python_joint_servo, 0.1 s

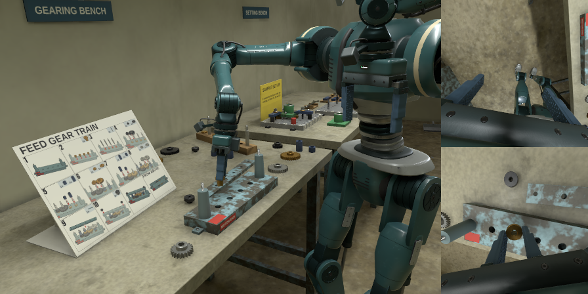R joints 95 34 -115 103 -101 60 -70, 479 -128 95, 19 6 -98, -60 -78 -17, 29. L joints -14 129 26 129 -55 73 -132, 324 262 307, 0 0 -100, 0 -100 0, 110. Torso joints 485. Base. Camera 892 765 492, -40 -86 -30, -90 44 -6
right.servo_j([1.653, 0.600, -2.006, 1.793, -1.768, 1.053, -1.215])
right.gripper.move(0.029)
left.servo_j([-0.247, 2.250, 0.461, 2.251, -0.962, 1.275, -2.310])
left.gripper.move(0.110)
torso.move(0.485)
base.move(0.000, 0.000, 0.000)

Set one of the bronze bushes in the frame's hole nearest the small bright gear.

right.servo_j([1.610, 0.472, -1.973, 1.632, -1.731, 1.020, -1.343])
right.gripper.move(0.000)
left.servo_j([-0.244, 2.249, 0.462, 2.250, -0.959, 1.277, -2.311])
